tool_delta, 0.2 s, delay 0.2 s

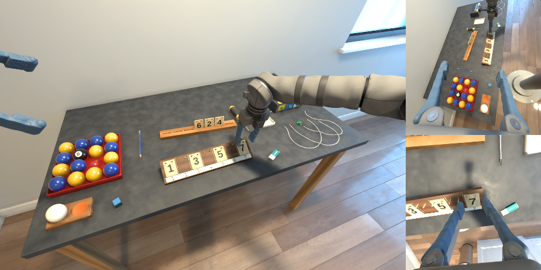R 171 521 509, -4 99 12, 94 0 34, 48. L -305 168 279, 49 67 56, 38 41 -83, 124. Camera 610, 0 70 72, 100 0 0

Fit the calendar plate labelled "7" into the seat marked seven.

R506500439500500500500 L500500500
